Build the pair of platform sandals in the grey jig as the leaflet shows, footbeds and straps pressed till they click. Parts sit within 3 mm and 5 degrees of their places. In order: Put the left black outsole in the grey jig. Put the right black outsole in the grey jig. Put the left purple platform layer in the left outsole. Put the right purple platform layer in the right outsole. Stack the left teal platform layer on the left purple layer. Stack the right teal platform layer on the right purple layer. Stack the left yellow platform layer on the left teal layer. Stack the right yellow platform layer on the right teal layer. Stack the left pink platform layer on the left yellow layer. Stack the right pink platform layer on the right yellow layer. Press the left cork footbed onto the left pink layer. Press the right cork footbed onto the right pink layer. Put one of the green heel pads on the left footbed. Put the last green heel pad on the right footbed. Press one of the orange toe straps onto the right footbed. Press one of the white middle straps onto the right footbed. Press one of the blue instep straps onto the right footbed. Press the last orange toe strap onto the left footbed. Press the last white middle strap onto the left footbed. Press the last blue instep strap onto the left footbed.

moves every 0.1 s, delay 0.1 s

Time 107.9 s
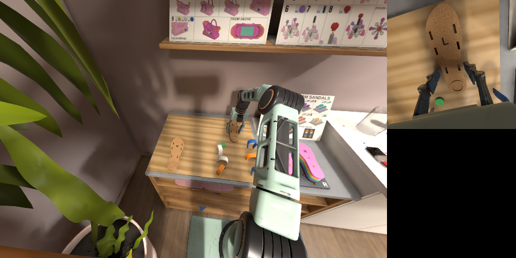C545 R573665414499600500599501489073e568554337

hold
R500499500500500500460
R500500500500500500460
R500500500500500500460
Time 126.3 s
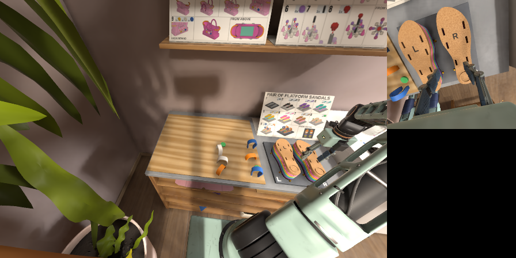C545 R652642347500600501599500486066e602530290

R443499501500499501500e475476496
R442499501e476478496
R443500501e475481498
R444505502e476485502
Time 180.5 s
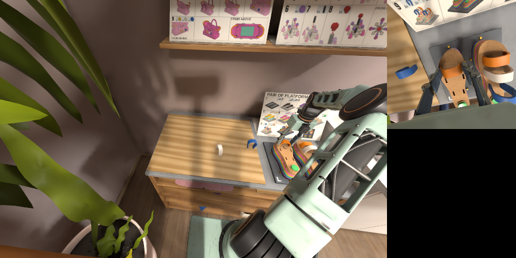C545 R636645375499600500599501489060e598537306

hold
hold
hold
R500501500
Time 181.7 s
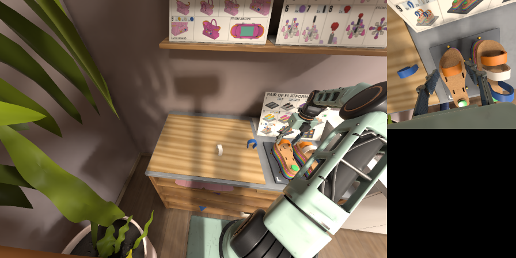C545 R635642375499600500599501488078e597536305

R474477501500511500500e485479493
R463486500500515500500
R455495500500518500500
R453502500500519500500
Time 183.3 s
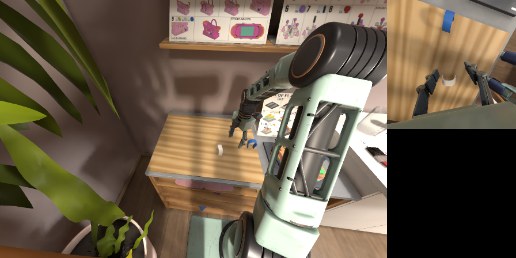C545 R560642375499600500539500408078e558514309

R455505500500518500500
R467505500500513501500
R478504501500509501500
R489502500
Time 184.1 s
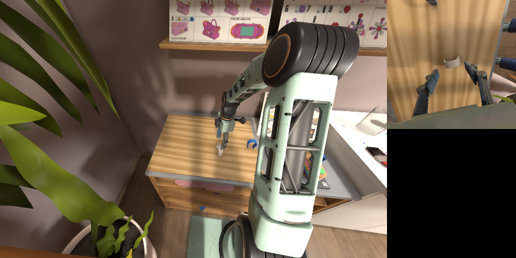C545 R541644374499600500514500401078e546514311

R501515500
R502525499500501499500
R502531499
R501529499
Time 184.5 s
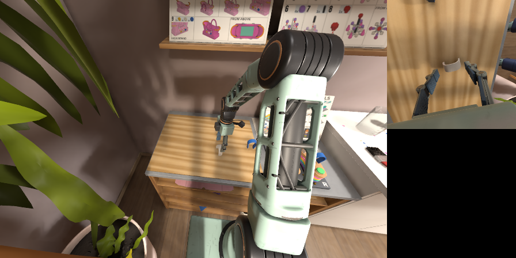C545 R542652374500600499514499401078e546517315

R502525500
R501519500e503509510
R500513500e503506506
R500506500e501503502
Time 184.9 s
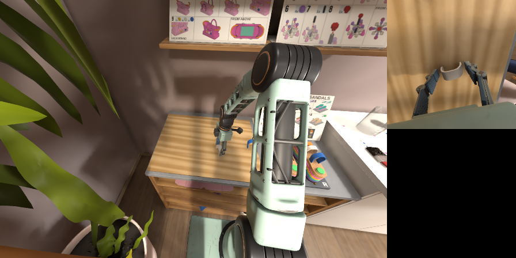C545 R542662374500600500514500401078e547522321

Re500501500
R500500500500500500460
R500500500500500500460
R500500500500500500460
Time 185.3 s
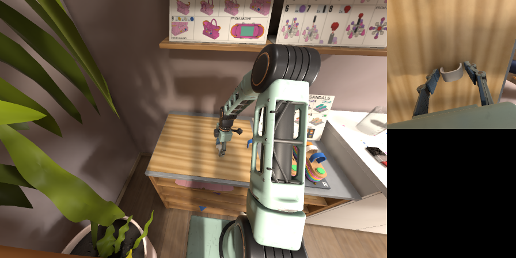C545 R542663374500600500514500401071e547523321

R500500499500500500460
R500500499500500500490
R500500500500500500490
R501498500500500500490
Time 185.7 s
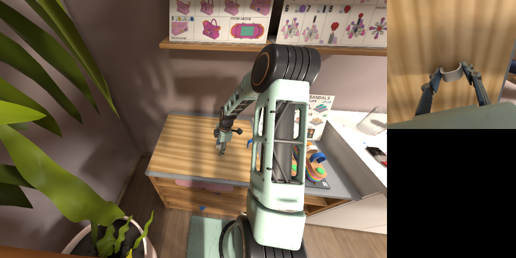C545 R542663374500600500514500401061e547523321

R504491500500498500500
R509483499500496500500
R522481498500491500500
R534483496500486500500
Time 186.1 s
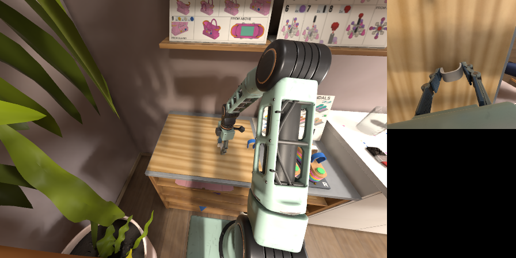C545 R545658374500600500518500402061e548521319

R543485496500483500500
R545488496500482500500
R545489496500482500500
R546489495500481500500
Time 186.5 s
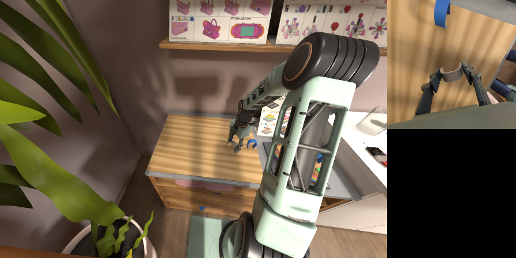C545 R563652372500600500543501410061e559518313

R546488495500481499500e528499486
R545489495500482499500
R545490495500482500500
R545489496500482500500
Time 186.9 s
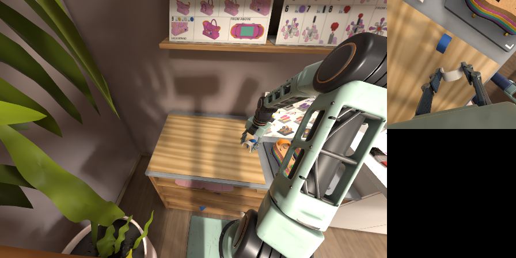C545 R583647370500600501566501425060e570517307

R546488495500481500500
R546489495500481500500
R545490495500482500500
R544491495500482499500
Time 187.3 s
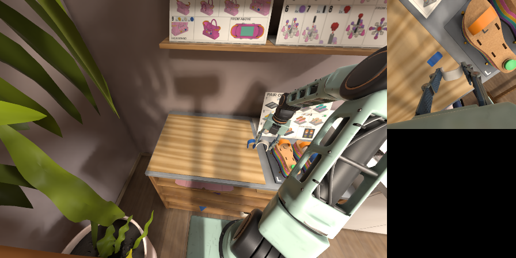C545 R603642369499600501584501446060e581519302

R545492496500481499500
R545496496500481500500
R544501495500482500500
R540503495500484499500
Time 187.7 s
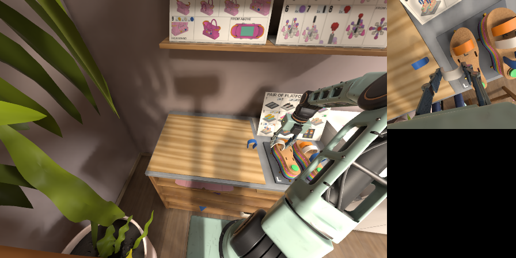C545 R623640367499600501596502472060e590524298

R530504497500488499500e519515496
R520505498500492500500e514512497
R511503499500496500500
hold
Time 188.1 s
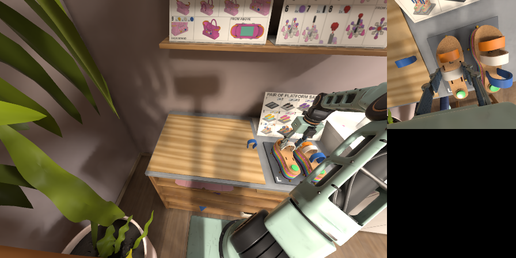C545 R635641365498600501599502488060e598530297

R499500500500500499500
hold
hold
hold
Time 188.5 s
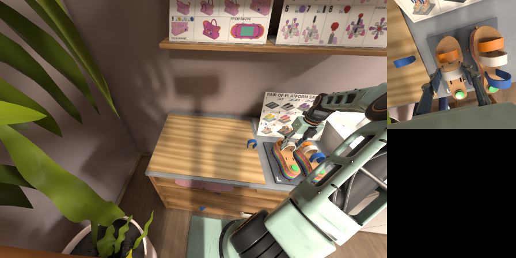C545 R635641365499600501599501488060e599530297

hold
hold
R499500501
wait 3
R500502500
R500505501500499500500
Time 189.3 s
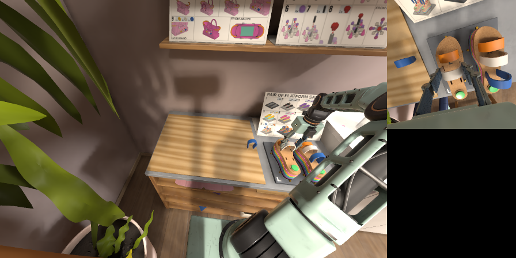C545 R635641366499600501599501488060e598530297

R500506501
R501505500
R500504500
R500502500
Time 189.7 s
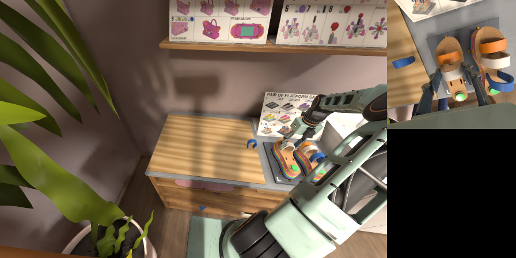C545 R635643366499600501599501489060e599531298

hold
hold
R500506500
R500512500
R500515500
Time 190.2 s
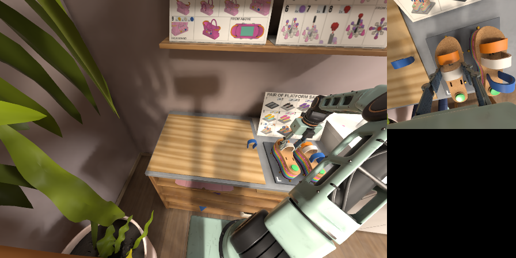C545 R635645366499600501599501489060e599532298

R500519500
hold
hold
R500513500
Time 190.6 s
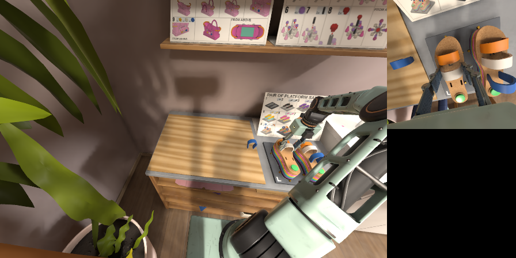C545 R635645367500600501599500489060e600533300

R500506500
R500500500
R500495500
R500494500
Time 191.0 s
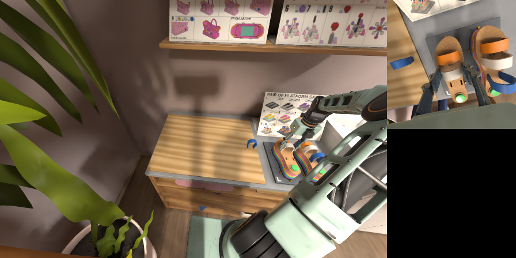C545 R635645366499600501599501489060e599532298

hold
hold
hold
R500501500
R499503500499501500518
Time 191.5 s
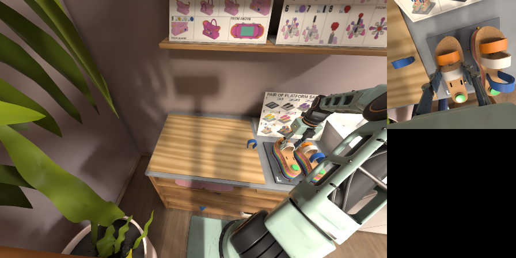C545 R635644366499600501599501489060e599531297

R499502500
hold
hold
R500501500
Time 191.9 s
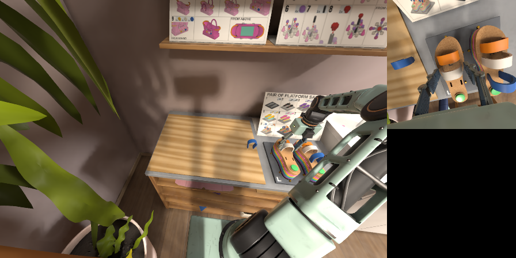C545 R635644366499600500599501488078e599532298

hold
R500499500
R500492500
R499483500
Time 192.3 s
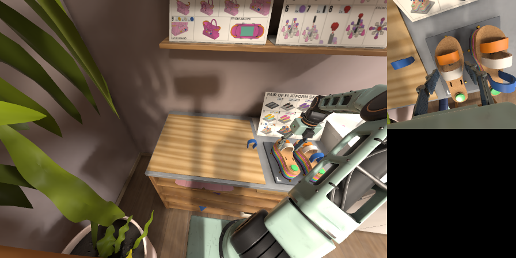C545 R634644366499600500599501488078e599532298

R495473502
R489469505500500500496
R478476510
R467487515
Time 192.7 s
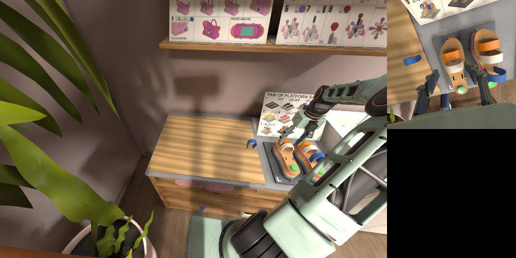C545 R631633368499600500599501488076e595527297

R460498519e487494507
R457505520
R456512519
R457516519
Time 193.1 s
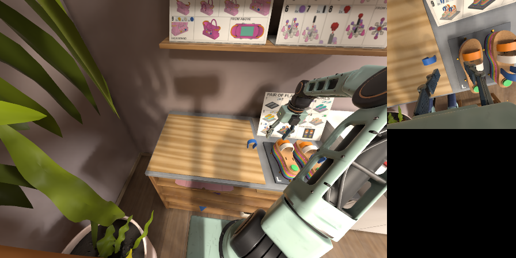C545 R614632375499600500599501488074e589524300

R461517518501499500500
R465517516
R474513512
R483508508
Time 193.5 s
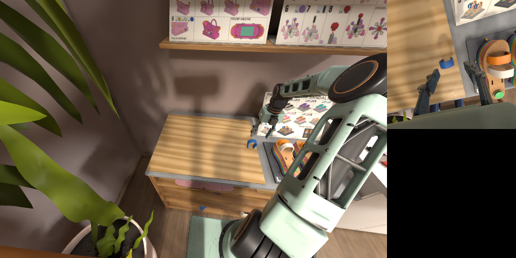C545 R597640382500600500599500489074e584525307

R492503503
R497501501
hold
R500500500
R500501500
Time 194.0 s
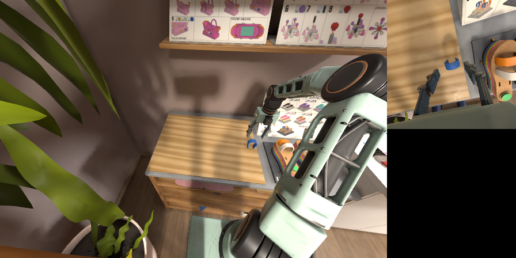C545 R594641384500600501599501489074e582526309

R500510499
R501521499
R501531499
R501535499
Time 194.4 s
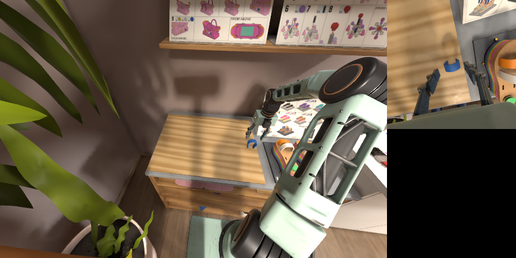C545 R594647384499600500599501489074e583528311

R500529499
R500518500
R500509500
hold
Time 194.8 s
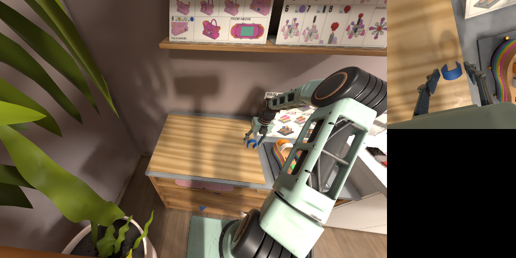C545 R594658383499600501599501489074e585533315

hold
R499499500500501500460
R500500500500501500460
R500500500500500500460
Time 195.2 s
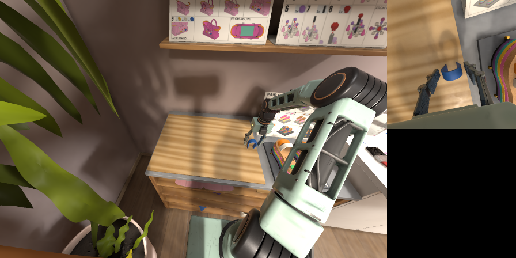C545 R594658383499600501599501488071e585533315

R500500500500500500460e503501499
R500500500500500500460
R500500500500500500490
R500500500500500500490
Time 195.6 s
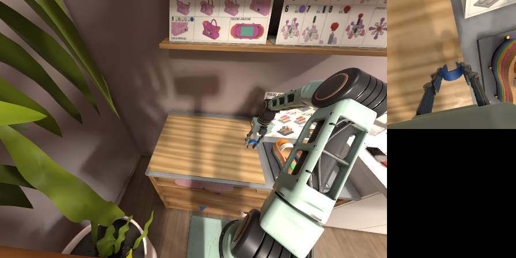C545 R594658383499600501599501488053e585534315

R500500500500500500490
R500499500
R501491499
R504482497
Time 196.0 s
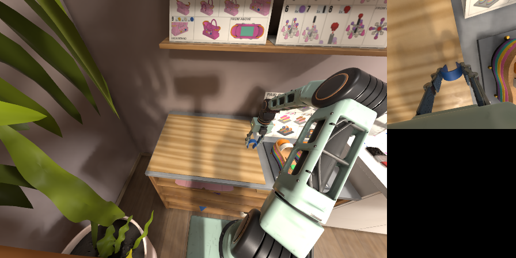C545 R594658383499600501599501488053e585534315

R512473490
R520467483
R526464478
R528465477
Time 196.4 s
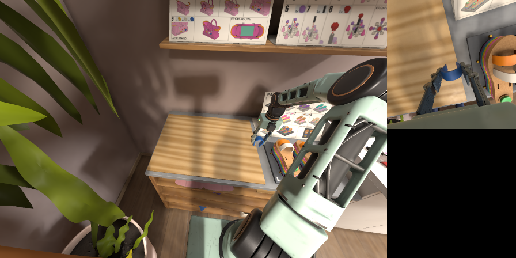C545 R600645378500600501599500488053e585527308

R528467476
R529466476
R530467475
R531472475
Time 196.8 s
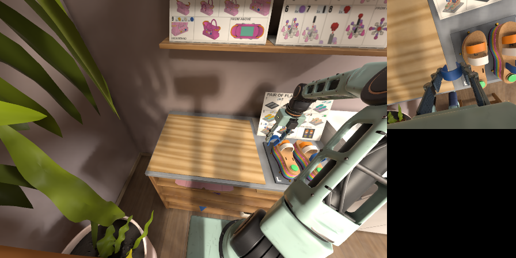C545 R613631368500600501599501488053e586519296

R531486474e509497480
R530502474e513502485
R528518477
R524527480
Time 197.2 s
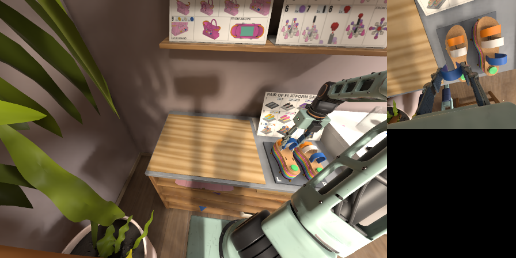C545 R626627357499600501599501488053e589517288

R518525485
R511517491
R505508496500500500500
hold
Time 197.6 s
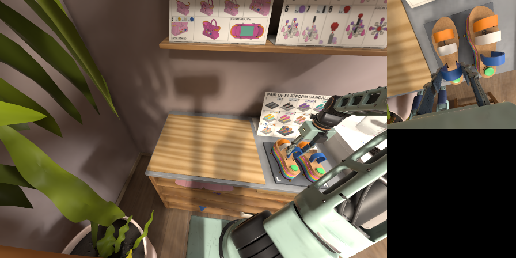C545 R633636351499600501599501488053e594521286

hold
hold
R500504500
R499509500
R499510501
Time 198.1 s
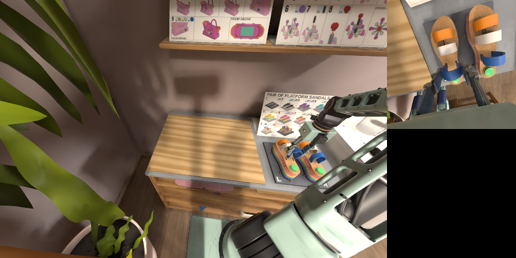C545 R633637351499600501599501488053e595521287

R500507501
R500504500
hold
hold
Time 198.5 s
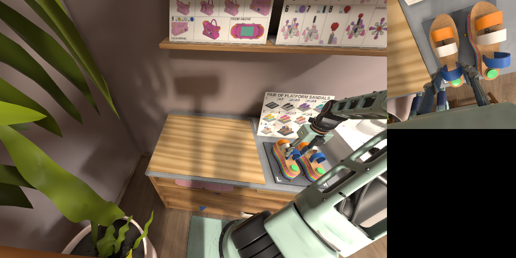C545 R633640351499600501599501488053e596522288

hold
R500506500499500499500
R500513500
R500515501
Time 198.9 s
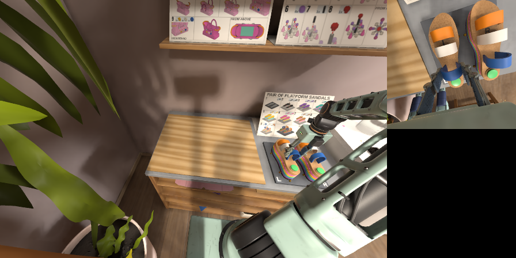C545 R633642352500600500599500488053e596523288

R500517500
R500519500
R500518500
R500512500
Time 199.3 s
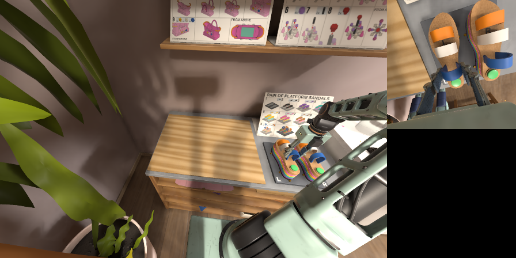C545 R633642352500600501599500488053e597523290

R500505500
R500499500
R500494500
R500493500
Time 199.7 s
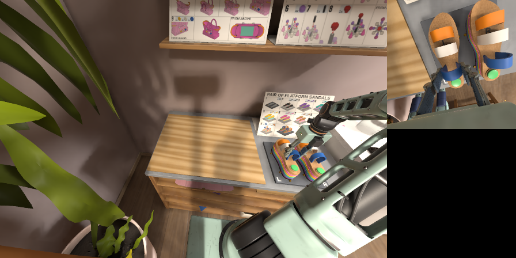C545 R633641351500600500599500488053e596523288

hold
hold
hold
R500501500
R500504500501500500521
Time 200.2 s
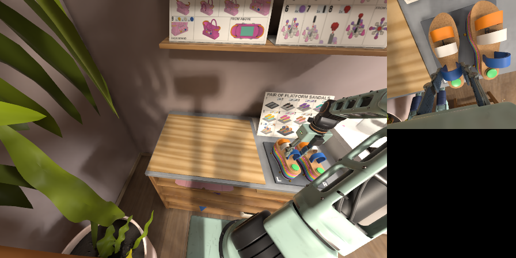C545 R633640351500600499599500488053e595522288

R500503500
hold
hold
R500500500
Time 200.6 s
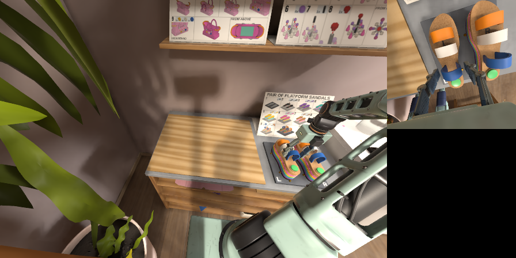C545 R633641352500600500599500488074e596523289

R500492500
R500482500
R500470499
R500463496
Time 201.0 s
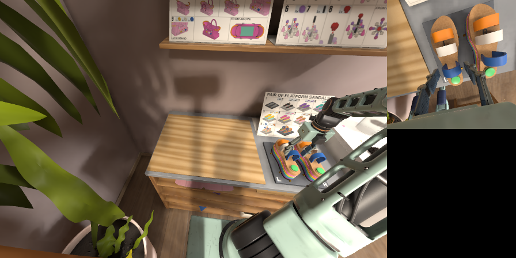C545 R633636351500600500599500488074e594521287

R498462486
R497466475
R496470468e483481474
R496474468
